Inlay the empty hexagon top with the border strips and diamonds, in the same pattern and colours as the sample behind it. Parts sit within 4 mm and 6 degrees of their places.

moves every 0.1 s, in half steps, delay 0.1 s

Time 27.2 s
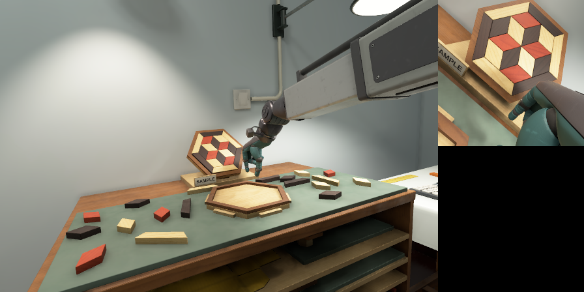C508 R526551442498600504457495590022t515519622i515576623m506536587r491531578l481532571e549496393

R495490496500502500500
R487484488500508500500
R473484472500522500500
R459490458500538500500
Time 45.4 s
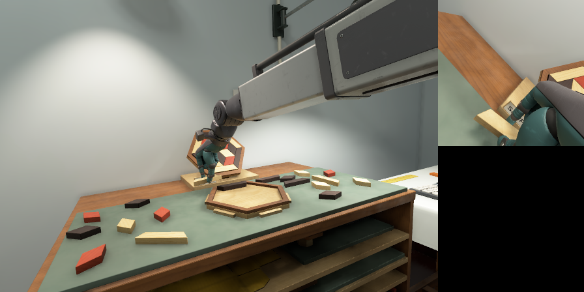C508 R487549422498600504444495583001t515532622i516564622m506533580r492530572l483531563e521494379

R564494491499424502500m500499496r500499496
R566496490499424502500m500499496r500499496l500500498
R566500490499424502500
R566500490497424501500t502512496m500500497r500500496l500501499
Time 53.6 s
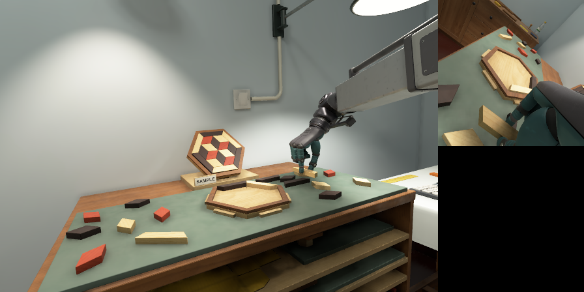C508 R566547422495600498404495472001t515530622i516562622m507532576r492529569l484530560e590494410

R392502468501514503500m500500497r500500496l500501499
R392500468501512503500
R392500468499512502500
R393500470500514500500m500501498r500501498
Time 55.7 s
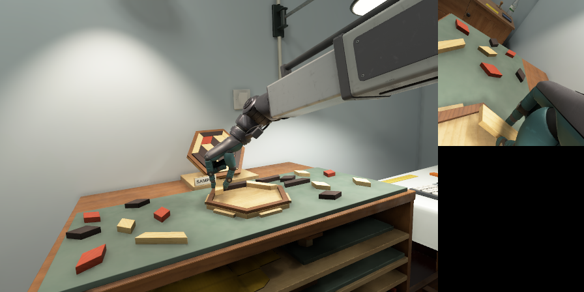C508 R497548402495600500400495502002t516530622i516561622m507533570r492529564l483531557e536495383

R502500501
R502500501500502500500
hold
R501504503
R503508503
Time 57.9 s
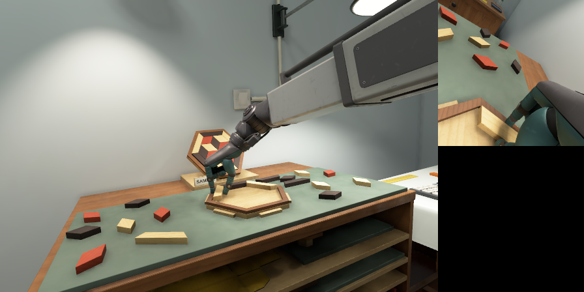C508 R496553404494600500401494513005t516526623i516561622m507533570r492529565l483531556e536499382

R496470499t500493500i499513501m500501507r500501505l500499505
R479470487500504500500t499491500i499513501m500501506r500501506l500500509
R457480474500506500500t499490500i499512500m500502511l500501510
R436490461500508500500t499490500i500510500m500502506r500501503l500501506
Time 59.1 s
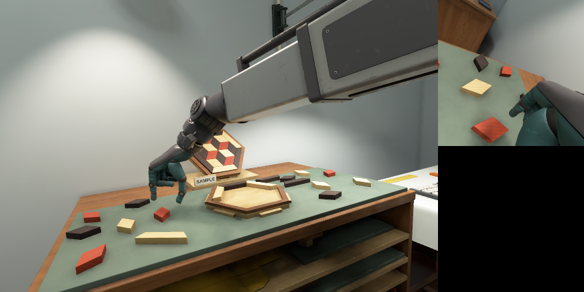C508 R463550383495600501404495527031t515513622i516582623m506536586r491531577l482533569e509495361

R490514494l501500502
R496506499499502502500l500500501
Rl500500501
hold
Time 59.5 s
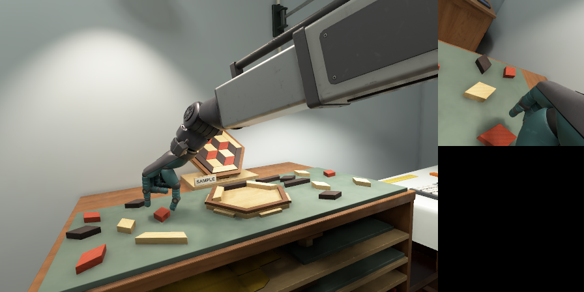C508 R460552382495600501405495529031t515513622i516582623m506536587r491531578l482532570e506498358

R502500501
R502502501t500502500i500502500
R501516503t500505500i500498500
R500528504500502500500t500509500i500494500
R501528503t499511500i499491500
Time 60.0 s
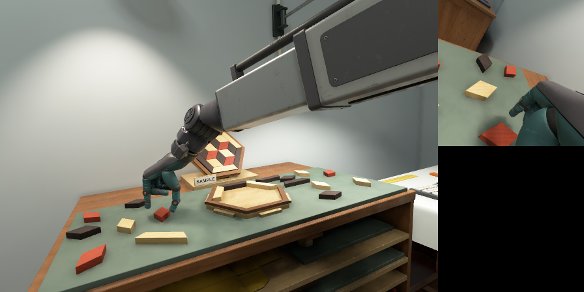C508 R461553382495600501405495530030t515514622i516582623m506536587r491531578l482532570e506499358

R502518501500502500500i499491500
R502508501i500493500
R499506502i500492500
Ri500493499
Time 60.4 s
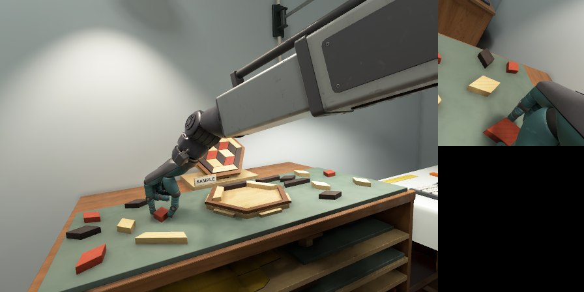C508 R461557382495600501405495531016t515523622i515571623m506536587r491531578l482532570e506502358

Rt500500499i500496500
Rt501505498i501494499m500500499r500500499
R501504503t501510497i501490498m500498496r500499496l501499497
R501494503502502501500t502514497i502487498l502499496
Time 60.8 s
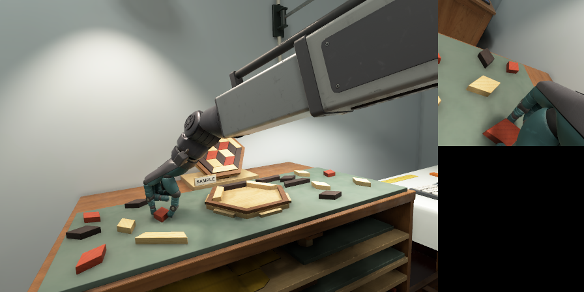C508 R461557382496600501405495531015t515522622i515569623m506536587r491531578l482532570e506502358

R501482503501506503500t501514497m500498496r500499496
R507462505501514503500m500498496r500499496l502500496
R521450513500522504500i502487498m501498496r500499496l501499496
R546458529502532505500t501512497m501499496r500499496
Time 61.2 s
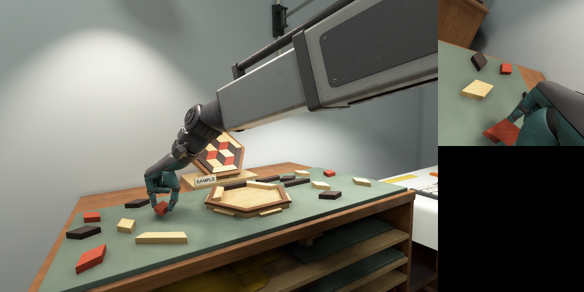C508 R462552382494600502408494538012t515523622i515567623m506534581r491530574l483531565e507499357

R570476545504538506500i501488498m500499496r500499496l501499496
R584492553504540506500m500499496r500499496l501500496
R589498557504542506500i501489498m500499496r500499496
R591500558507544505500m500499496r500499496l500500498
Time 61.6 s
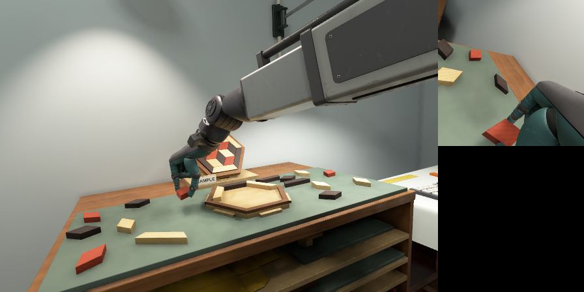C508 R474547390491599506419489558012t515522622i515566623m507533577r492529570l484530560e517494355

R589502557507542505500m500499496r500500496l500500498
R587502556507542505500
R584504555507542503500m500500497r500500497
R570504545506538500500
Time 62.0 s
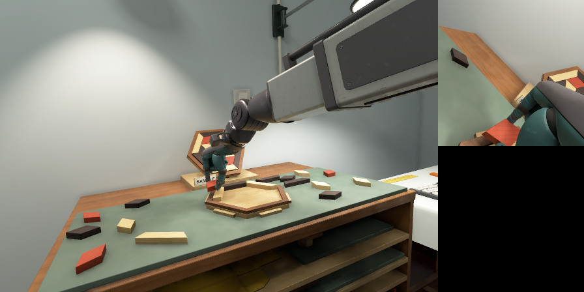C508 R495547404489598514444483581012t515522622i515566623m507532573r492528566l483530557e530496356

R553506534504530500500m500501498r500500497
R533506524504520500500
R518506514503512499500
R509504506502506501500
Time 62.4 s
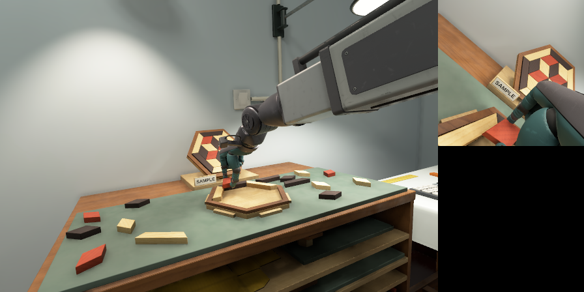C508 R504548410491598518460480589012t515522622i515566623m507532571r492528565l483531556e535498356

hold
hold
R499500502501500498500
hold
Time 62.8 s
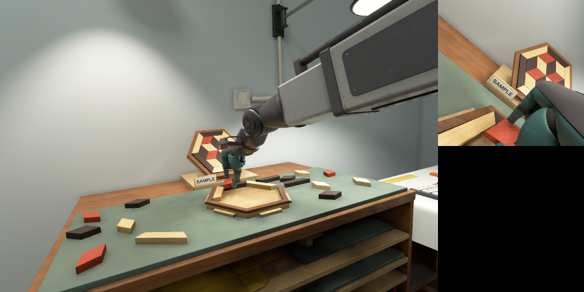C508 R505548410491598519462479590012t515522622i515566623m507533570r492528565l483531556e535498356

hold
R500508500498502499500
R502514501498504499500
R502520501
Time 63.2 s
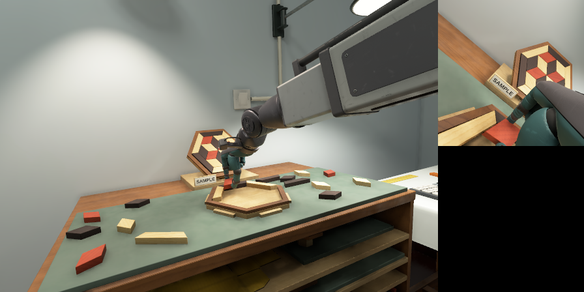C508 R505549410492598519463480591012t515522622i515566623m507533570r492528565l483531556e534499356

R499520502
R494514504
R491506505
R494502504
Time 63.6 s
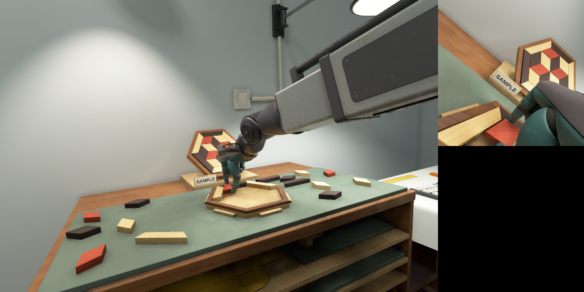C508 R505552410493598519464480591012t515522622i515566623m507533570r492528565l483531556e534501356

R497500503
hold
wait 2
R502500501t501510498i501493499
Rt500504500i500498500r500500499
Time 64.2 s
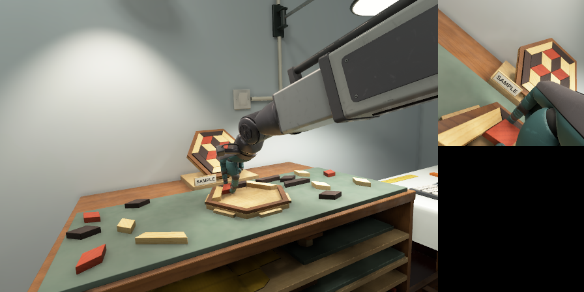C508 R504552411493598519464480591012t515522622i515566623m507533570r492528565l483531556e533502357

Rt500499500i500501500r500499500l499500500
Rr499500500l500500499
Rt500499499i500501500r500500499l501500500
R502498501i500501500r500501500l501500500
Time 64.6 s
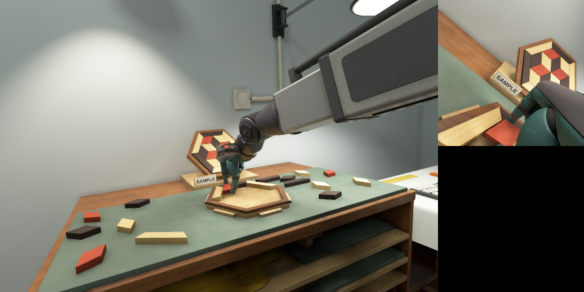C508 R504552411493598519464480591015t515520622i515567623m507533570r492528565l483530556e533502357

R502482501t500497500i500503500
R505468504500504500500t501494500i500509500m500500504r500500503l499500504
R529472520497510501500t501492500i500512500m500500507r500501506l499500505
R556486538496516500500t500493500i500512500m500502511l499501510
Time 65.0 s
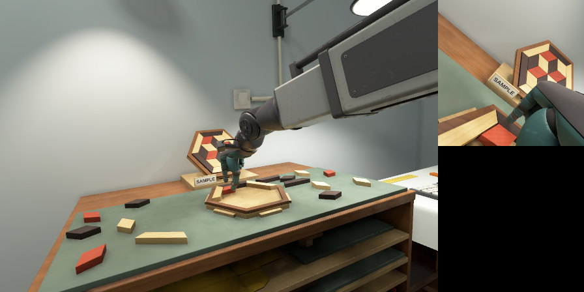C508 R505549411493598519465480591019t515517622i515570623m507533571r492528566l483530556e533499356

R577496550496522499500t500496500m499502509r499502508l500501507
R587500556496526499500t499500500r499502507l500501507
R590500560494528498500m499502504l500502504
R592500561494528498500t500502500m500501503l500501502
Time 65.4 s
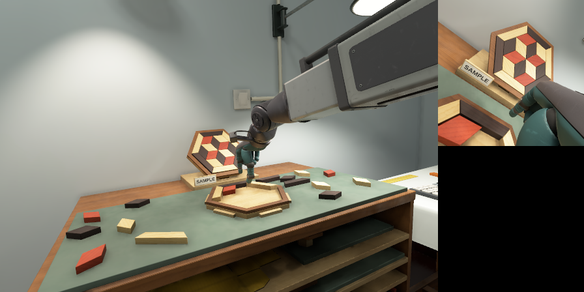C508 R517547418495598517476482595032t515511622i515582623m506534581r492530574l482531565e541496364

R592500561494528498500m500501503r500501501l500501502
R592500561494530498500m500501503l500500502
R590500560494530498500
R593500559496528499500
